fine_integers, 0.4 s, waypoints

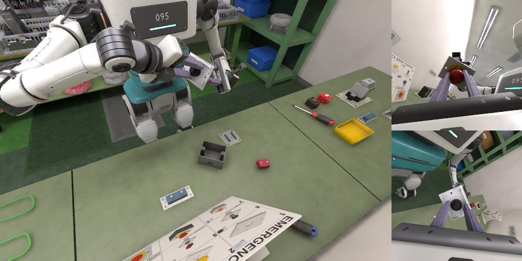R 360 -4 349, -26 82 -51, 47 57 67, 43. L 346 38 322, 25 -82 52, -78 15 61, 41. Base. Camera 782 -267 638, -54 36 -76, 53 85 3
35971,-430,34860,-4347,-23520,-11995,4273,34613,3835,32173,10442,-2518,9707,4054,0,0,0

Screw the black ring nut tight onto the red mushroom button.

35991,-474,34867,6235,-26018,-15164,4273,34609,3818,32170,10489,-718,6767,3007,-1,3,-3
